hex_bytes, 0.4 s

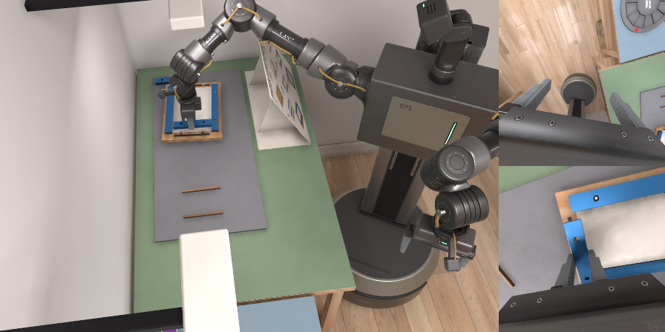R -235 1302 1165, 0 100 1, -8 -1 100, 25. L 385 1005 491, 0 100 0, -92 0 39, 110. Base. Camera 2166, -2 80 60, 100 2 0

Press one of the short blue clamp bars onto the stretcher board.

8107E48A17FD80483AFF9800800800800800800000800800800
